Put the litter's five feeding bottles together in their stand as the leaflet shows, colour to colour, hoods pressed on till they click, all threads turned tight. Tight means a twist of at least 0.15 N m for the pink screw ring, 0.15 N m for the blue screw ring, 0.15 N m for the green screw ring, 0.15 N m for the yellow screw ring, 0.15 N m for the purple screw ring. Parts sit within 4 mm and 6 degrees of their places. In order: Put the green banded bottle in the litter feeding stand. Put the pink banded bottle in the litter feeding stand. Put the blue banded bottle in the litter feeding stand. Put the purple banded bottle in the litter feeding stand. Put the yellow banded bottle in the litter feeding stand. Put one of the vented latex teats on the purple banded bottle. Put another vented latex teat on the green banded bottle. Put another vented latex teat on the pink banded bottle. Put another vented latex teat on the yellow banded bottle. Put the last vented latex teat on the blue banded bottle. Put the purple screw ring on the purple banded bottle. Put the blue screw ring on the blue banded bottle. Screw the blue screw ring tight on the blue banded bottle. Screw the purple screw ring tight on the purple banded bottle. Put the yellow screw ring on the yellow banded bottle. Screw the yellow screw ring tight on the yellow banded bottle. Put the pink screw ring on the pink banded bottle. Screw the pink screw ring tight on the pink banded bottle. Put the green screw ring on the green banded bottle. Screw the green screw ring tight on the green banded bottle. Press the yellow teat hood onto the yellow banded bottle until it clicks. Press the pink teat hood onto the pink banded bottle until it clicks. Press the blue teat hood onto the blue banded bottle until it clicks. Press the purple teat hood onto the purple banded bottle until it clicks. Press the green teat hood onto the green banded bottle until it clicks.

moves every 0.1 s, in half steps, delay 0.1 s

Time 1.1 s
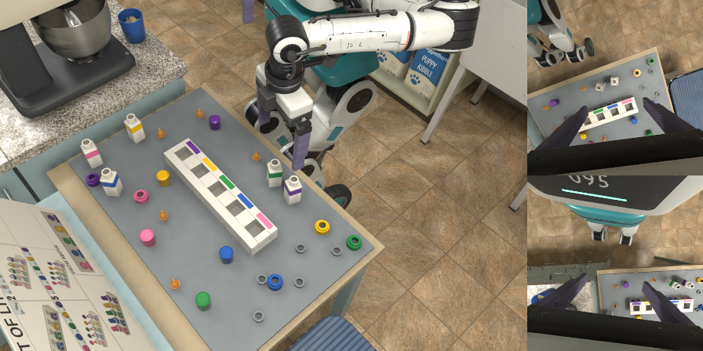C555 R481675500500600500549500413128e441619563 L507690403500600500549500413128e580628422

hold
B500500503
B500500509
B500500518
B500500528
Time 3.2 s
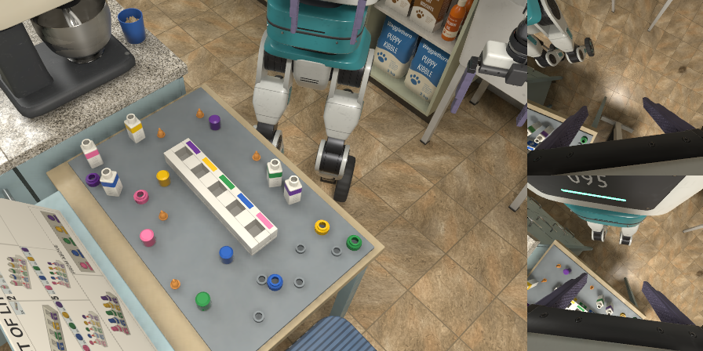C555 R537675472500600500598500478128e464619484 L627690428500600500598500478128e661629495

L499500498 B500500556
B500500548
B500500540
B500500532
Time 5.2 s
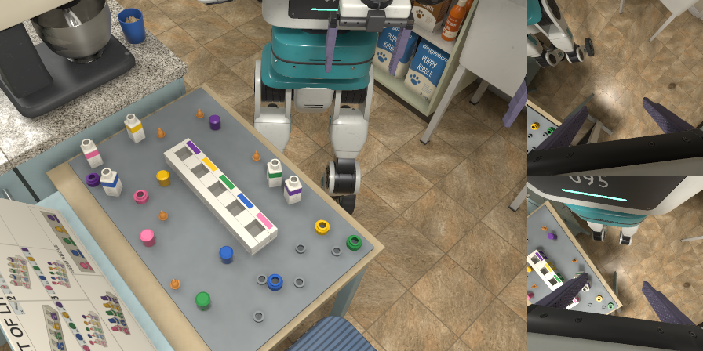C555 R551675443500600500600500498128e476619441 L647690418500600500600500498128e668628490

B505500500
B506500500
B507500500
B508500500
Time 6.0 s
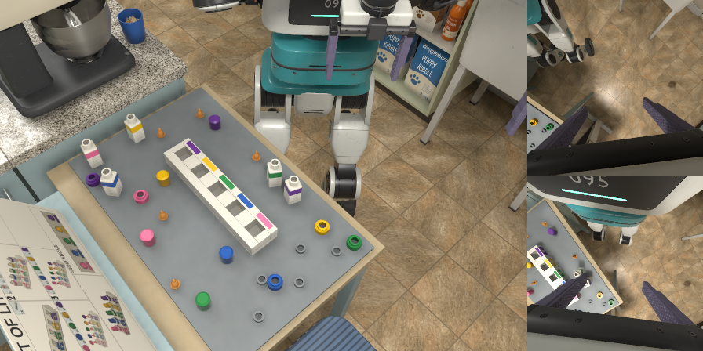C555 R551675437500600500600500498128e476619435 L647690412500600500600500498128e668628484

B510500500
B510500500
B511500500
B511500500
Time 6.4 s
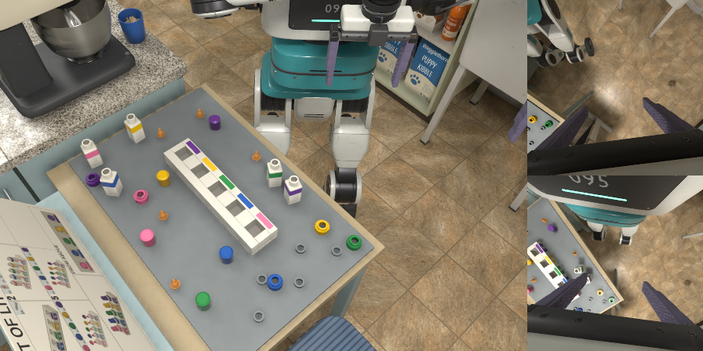C555 R551675433500600500600500498128e476619430 L647690407500600500600500498128e668628479

B511500500
B510500500
B510500500
B510500500
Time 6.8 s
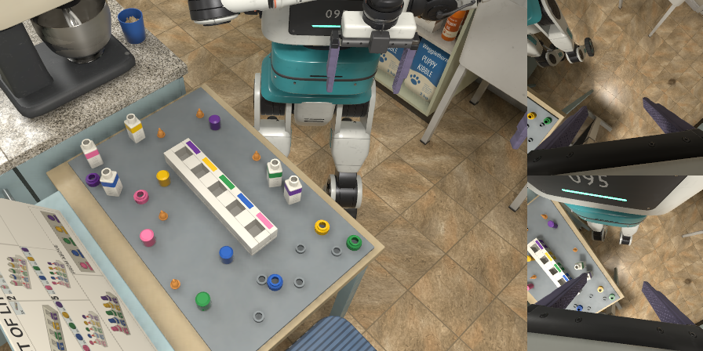C555 R551675428500600500600500498128e476619426 L647690402500600500600500498128e668628474

B510500500
B510500500
B510500500
B509500500
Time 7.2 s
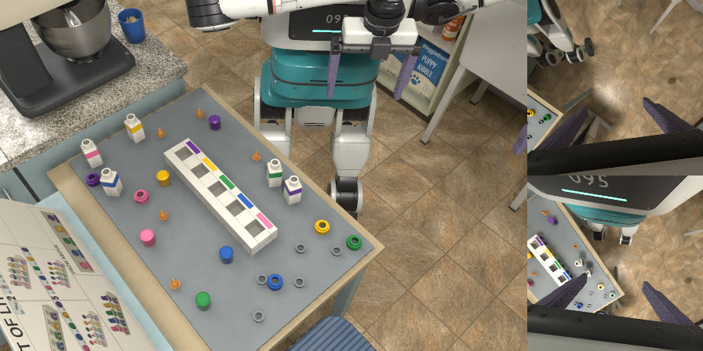C555 R551675423500600500600500498128e476619421 L647690398500600500600500498128e668628470

B508500500
B508500500
B507500500
B506500500
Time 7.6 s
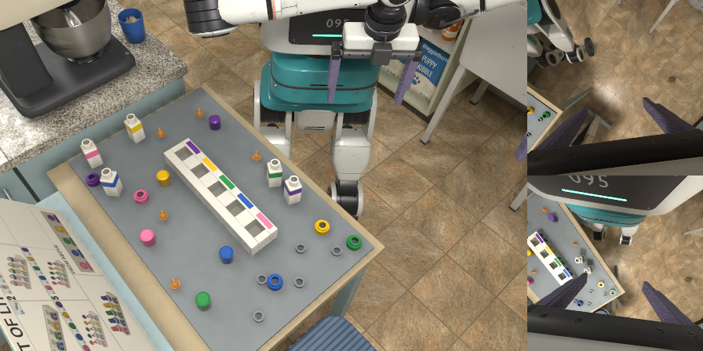C555 R550675420500600500600500498128e476619418 L647690394500600500600500498128e668628467

B505500500
B505500500
B504500500
B503500500
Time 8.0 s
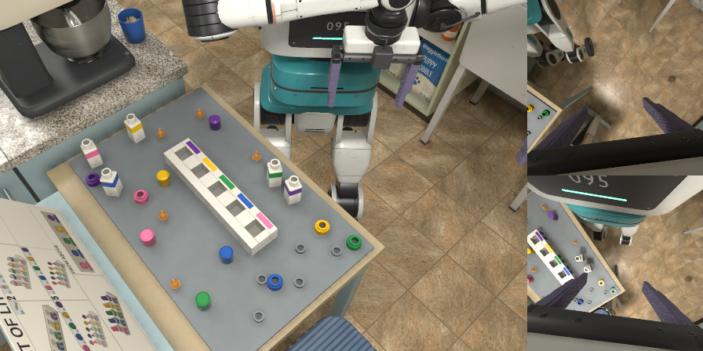C555 R550675418500600500600500498128e476619416 L647690392500600500600500498128e668628465

hold
B501500500
hold
hold
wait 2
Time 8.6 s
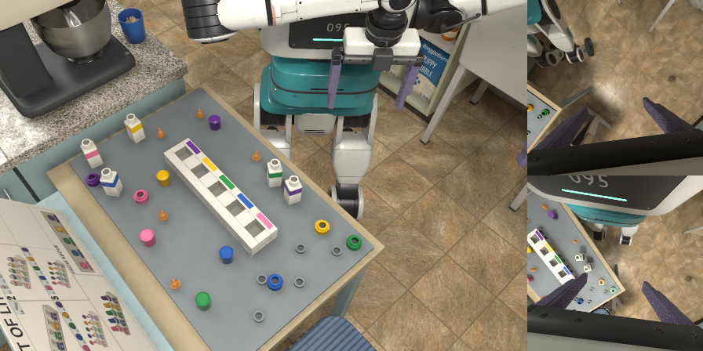C555 R550675417500600500600500498128e476619415 L647690392500600500600500498128e668628464

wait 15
B500500497
B500500487
B500500472
L497500499 B500500458
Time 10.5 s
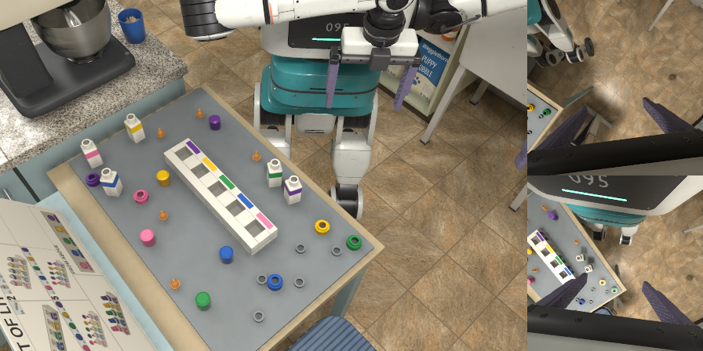C555 R546675417500600500600500492128e473619418 L641690386500600500600500492128e666628459

R497500499 L496500497 B500500447
B500500438
B500500431
B500500428
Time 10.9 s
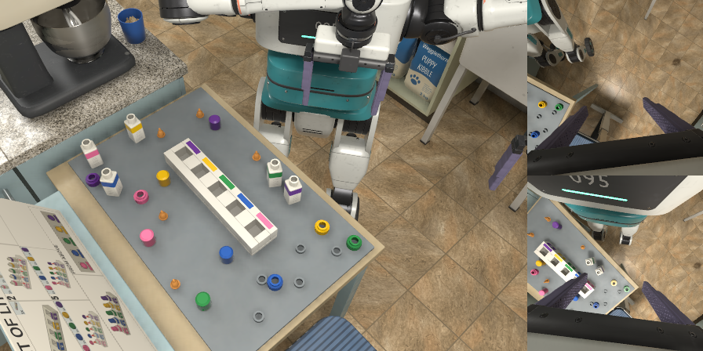C555 R533675417500600500597500476128e460619431 L621690370500600500597500476128e658628436

B500500428
B500500430
L500500500 B500500436
B500500445
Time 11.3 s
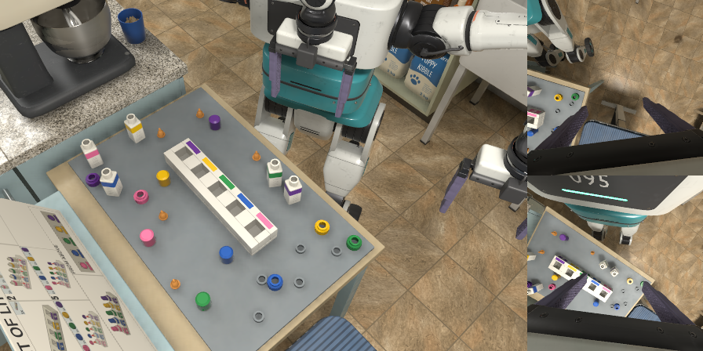C555 R517675419501600500590499456128e449619449 L594690355500600500590500456128e643628412

B500500457
B500500469
L503500501 B500500483
R502500499 L504500500 B496500495
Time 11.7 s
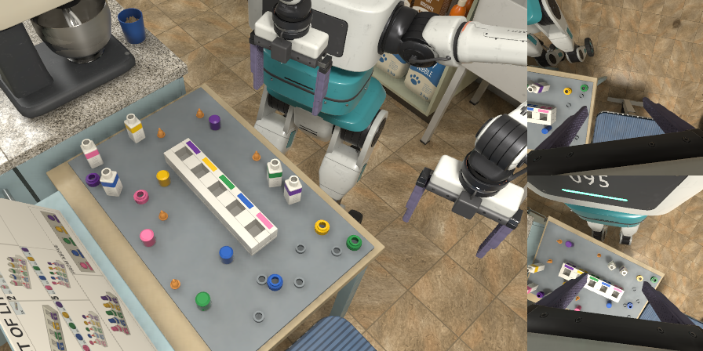C555 R510675422501600500585499447128e445619458 L580690350500600500585500447128e634628402

B485500501
B474500501
B473500500
B483500499
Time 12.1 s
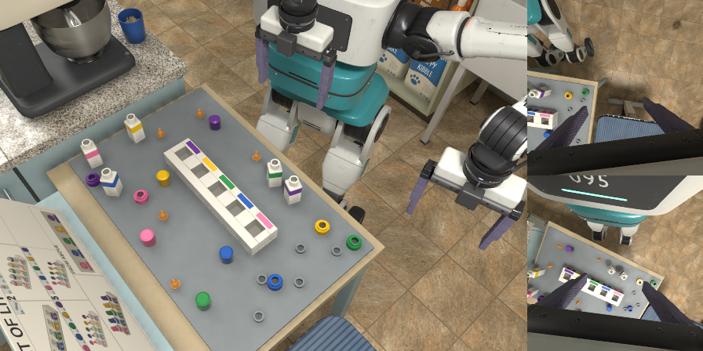C555 R515675430500600500585500447128e450619465 L585689358500600500585500447128e639628409

hold
hold
hold
hold
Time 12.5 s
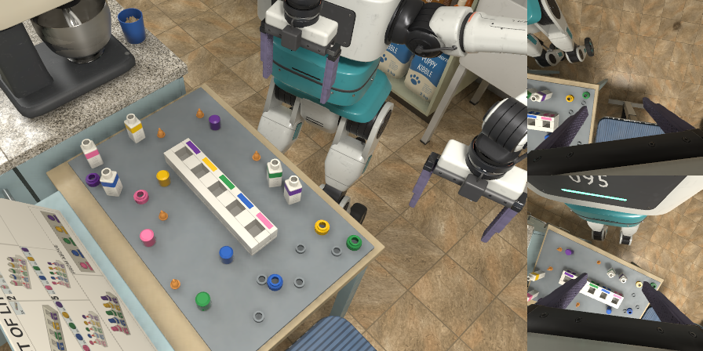C555 R515675430500600500585500447128e451619467 L585690359500600500585500447128e640628410

hold
hold
hold
hold
L503500501
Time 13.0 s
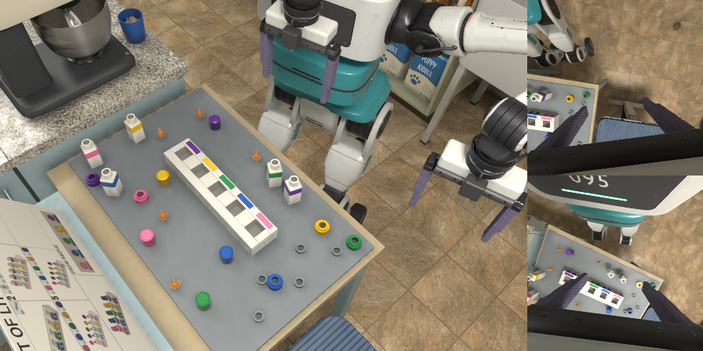C555 R516675430500600500585500447128e451619467 L585690359500600500585500447128e640628410

L507502501501502502500
L510506502501504502500e510506506
L512508503501504502500e512506510
L514508506500506504500e515510513
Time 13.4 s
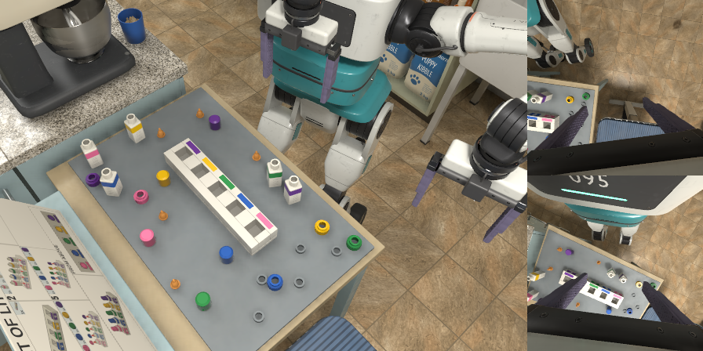C555 R516675430500600500585500447128e450619467 L587691359499600500584501445128e642630411

L517510507500506504500e520516515
L518514509503508505500e520518513
L516518510504510507500e520520513
L512520512502514508500e520522515
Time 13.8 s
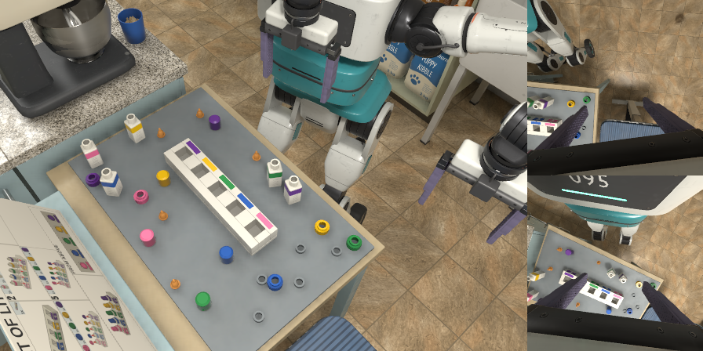C555 R516675430501600500585500447128e450619467 L591694361494600502580506440128e646634414

L510524515502516508500e521530512
L504528518503518510500e520536510
L500530518503520510500e518536509
L491532518503524512500e513538505
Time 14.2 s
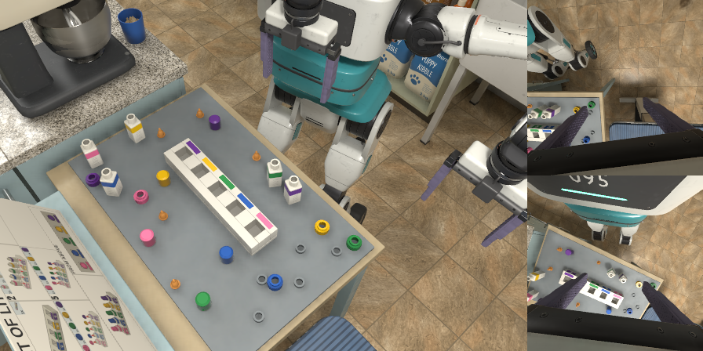C555 R516675430500600500585500447128e450619467 L592699365487599504570513430128e651641417

L481534520503528514500e512544503
L471534523501532515500e507548496
L463532525500534513500e503546492
L455532526500538513500e497548486
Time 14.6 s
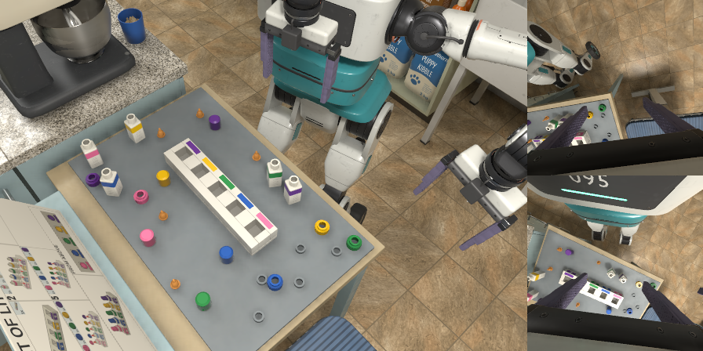C555 R516675430500600500585500447128e450619467 L586707369478597510550520416128e653651417

L446530526499540516500e496546482
L440526527497544517500e488546479
Re500500500 L434520530494548516500e482540473
L431516532494550514500e478536468
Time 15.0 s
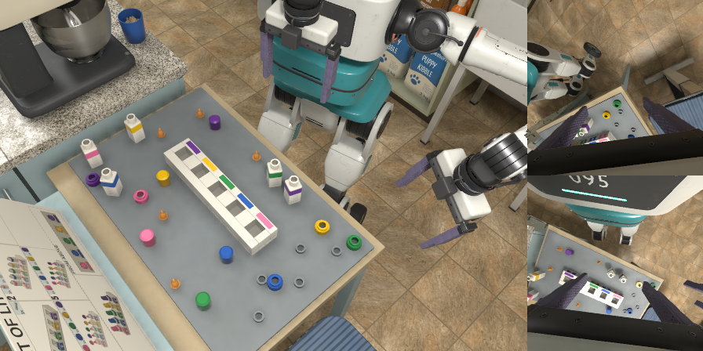C555 R516675430500600500585500447128e451619467 L574713376471594516518522404128e650661412

L425510534491554513500e471530463
L428508535490554512500e468518462
L434504532487554511500e466508463
L436500533487554509500e461504461
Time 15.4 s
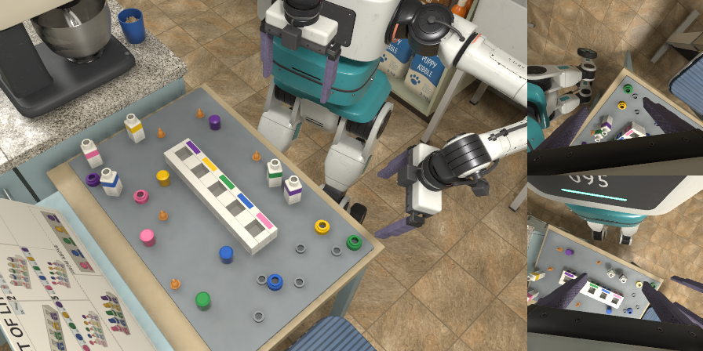C555 R516675430500600500585500447128e451619467 L558714383471593521475514404128e643666404

L442498533486552507500e459496462
L449496532484552503500e460486464
L457494530483550502500e462482467
L464496526485548501500e464478471
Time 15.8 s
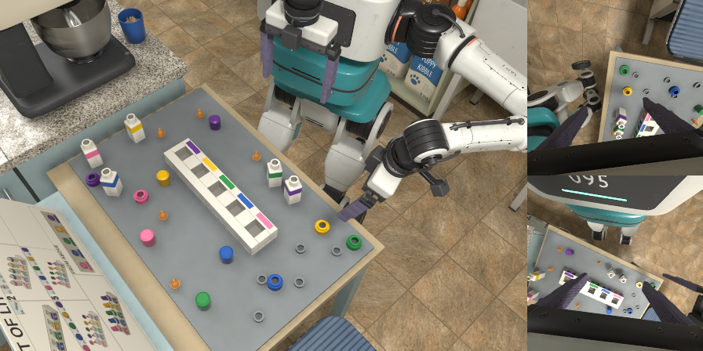C555 R516675430500600500585500447128e451619467 L547713390477595521439503421128e634664396

L472496525484548499500e464474473
Re500504500 L478496519483546497500e466468476
L486496516484540494500e469466482
L490496512484536494500e471466485
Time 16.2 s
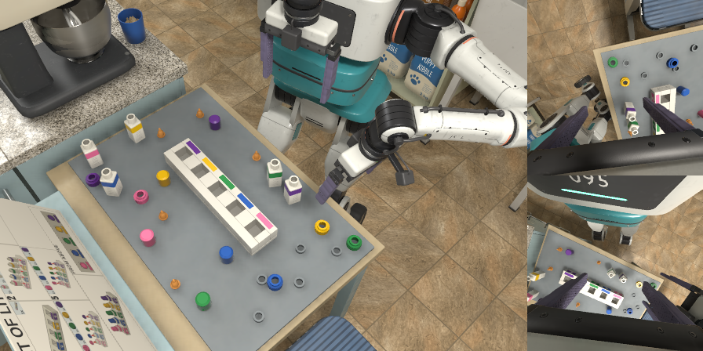C555 R515675430500600500585500447128e451619466 L542713395486598515416496446128e626657391

L495496509486534494500e472462489
L498496505488530493500e476464492
L499498503488528493500e477466494
L503498501488524493500e480468496
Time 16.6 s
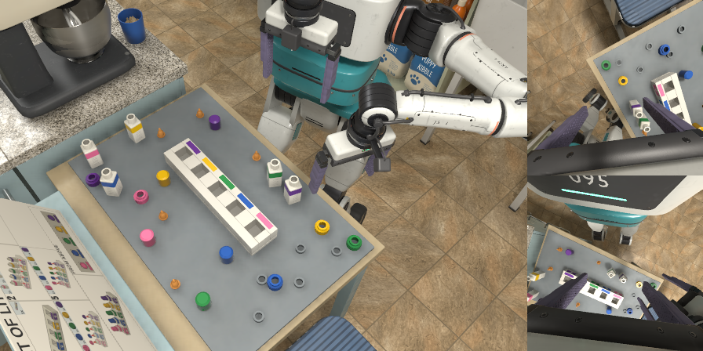C555 R515675430500600500585500447128e451619466 L541712396495600506405497470128e621649389

L504496500490520494500
L504496498493516495500e488478499
L504498498493512495500
L504498498496508495500
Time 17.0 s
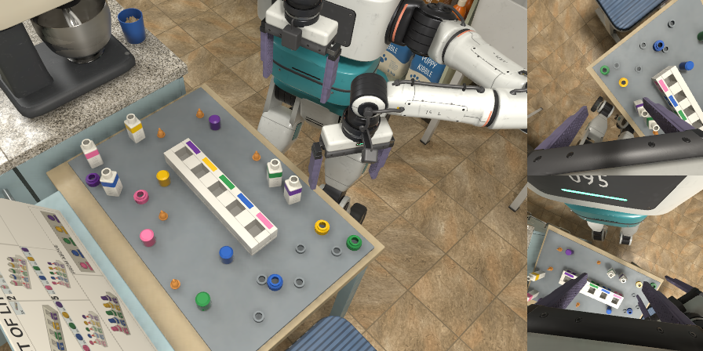C555 R516675430500600500585500447128e451619466 L542711396499600501402500481128e618644389

Le496490502
L502500499500502500500
L500500500
hold
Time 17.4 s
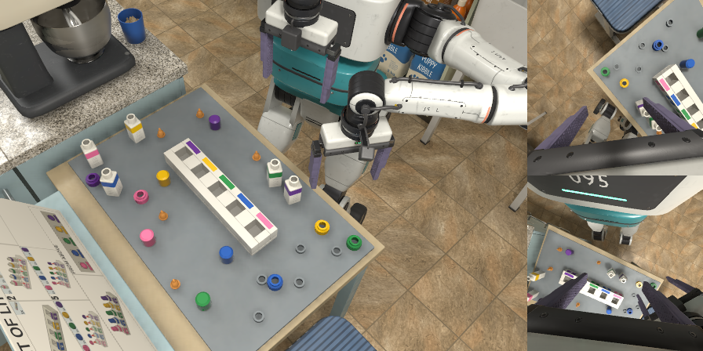C555 R516675430500600500585500447128e451619466 L543711396500600500401500483128e618643389

hold
R471512501500504500460 L500500500500500500460
R441522502500508500460 L496502502500500500460
R414532502500510500460 L478506513499500498460
R402536504501510502500e429526541 L458512527499500498460
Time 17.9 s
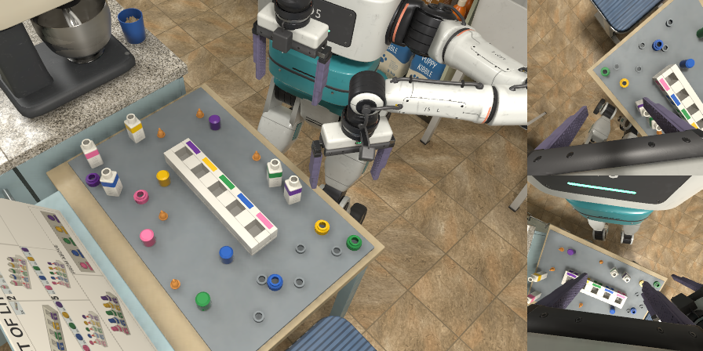C555 R507678430501600500583499444124e441623471 L542712396500600500401500483109e615643388

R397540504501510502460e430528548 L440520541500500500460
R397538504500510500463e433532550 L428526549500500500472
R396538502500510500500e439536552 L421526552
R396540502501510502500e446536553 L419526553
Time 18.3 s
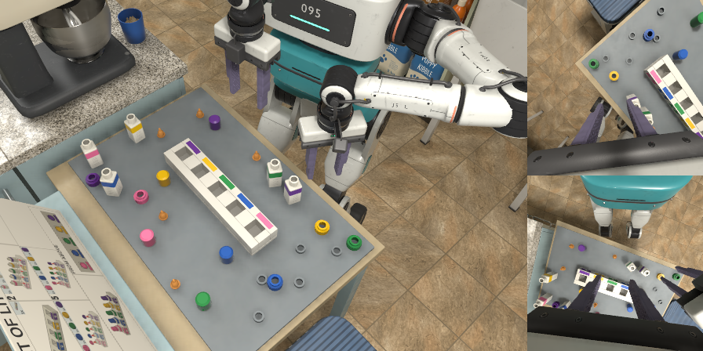C555 R485686431501600500578499438055e426630482 L528716405501600500401501483054e596641384

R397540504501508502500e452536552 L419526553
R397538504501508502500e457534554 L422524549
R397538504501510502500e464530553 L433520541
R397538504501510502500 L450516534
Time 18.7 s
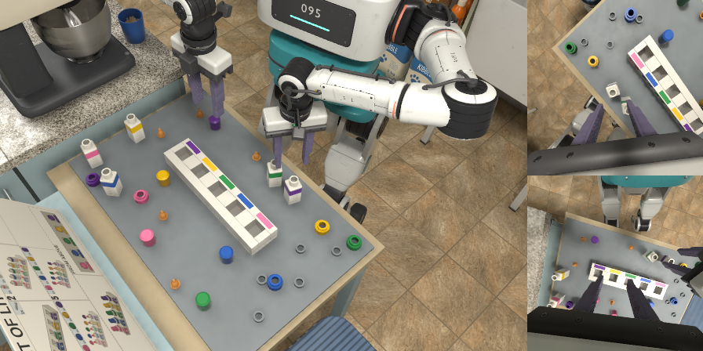C555 R462695432501600500574500433055e417638494 L511722417501600500401501483054e575641384

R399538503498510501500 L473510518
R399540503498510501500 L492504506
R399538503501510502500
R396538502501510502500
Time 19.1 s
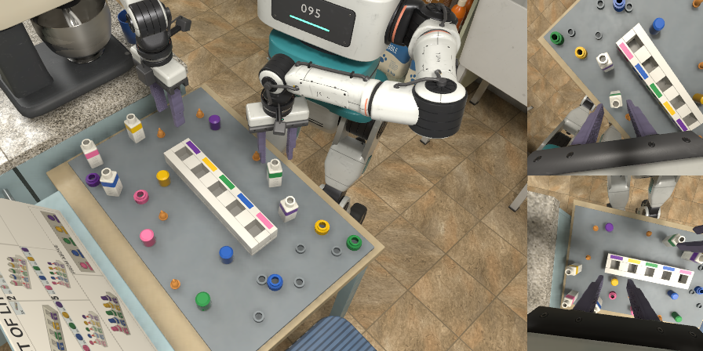C555 R437705433501600500568499427055e412645504 L506724420501600500401501483054e571642385

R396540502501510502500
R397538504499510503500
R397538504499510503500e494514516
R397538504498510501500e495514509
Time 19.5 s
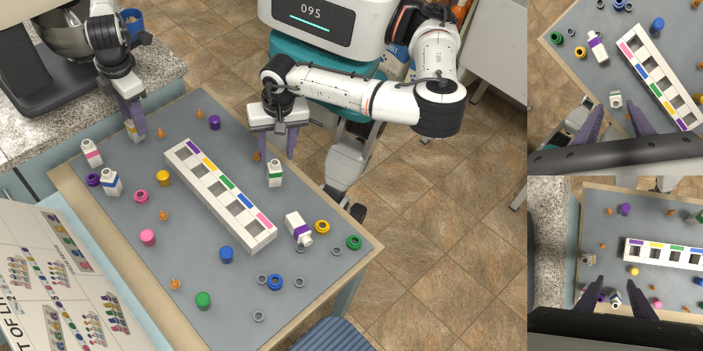C555 R417712434501600500563500422055e410650509 L506724420500600500401500483054e571642385

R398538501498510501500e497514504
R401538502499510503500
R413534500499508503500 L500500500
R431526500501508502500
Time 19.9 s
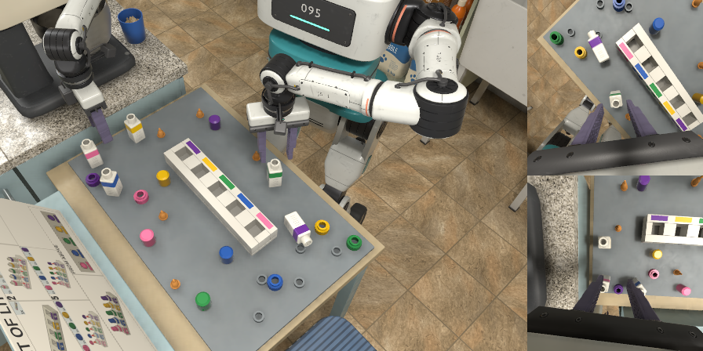C555 R393722435501600500556500417055e410653508 L506724420500600500401500483054e571642385

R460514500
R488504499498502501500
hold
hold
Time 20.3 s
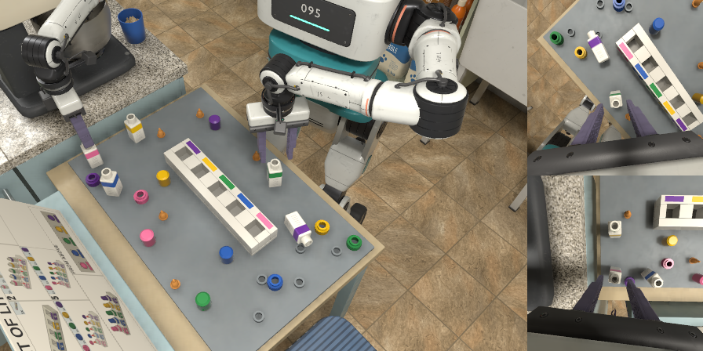C555 R388724435501600500554500416055e410654507 L506723420500600500401500483054e571642385

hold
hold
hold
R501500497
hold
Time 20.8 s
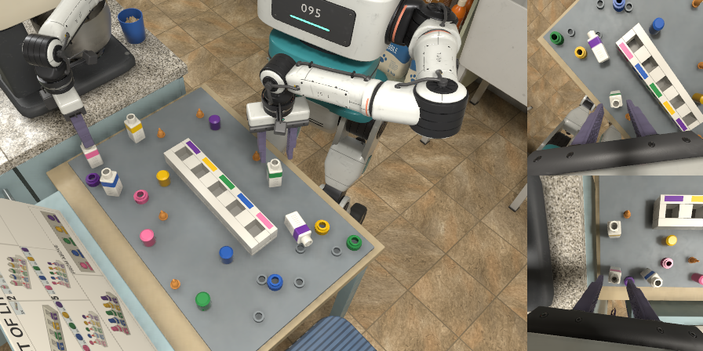C555 R388723435500600500554500416055e410654507 L506723420500600500401500483054e571642385

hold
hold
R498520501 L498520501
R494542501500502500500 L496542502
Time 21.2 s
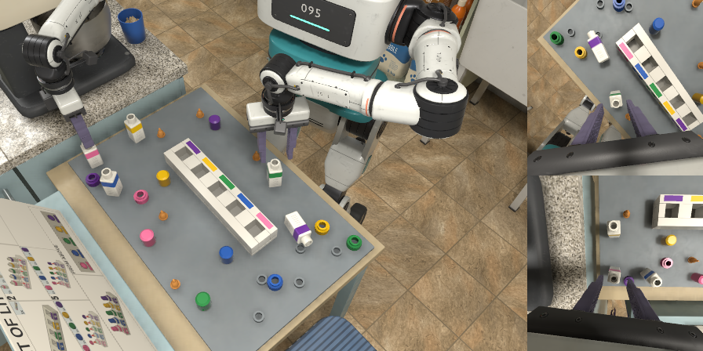C555 R388725435500600500554500416055e410655506 L506725420500600500401500483054e570643385

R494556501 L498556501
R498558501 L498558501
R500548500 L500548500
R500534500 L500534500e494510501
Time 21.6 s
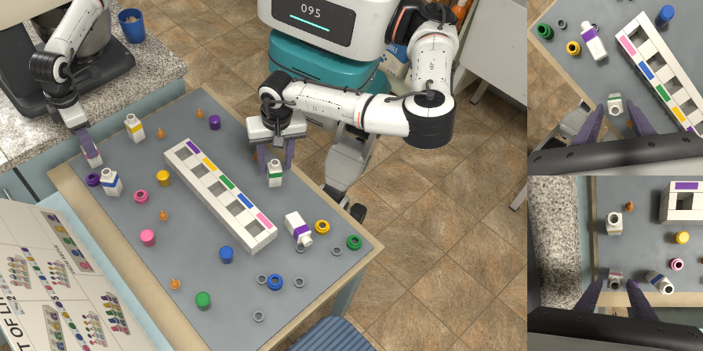C555 R387737435500600500554500416055e410659506 L506737420501600500401501483054e568650384

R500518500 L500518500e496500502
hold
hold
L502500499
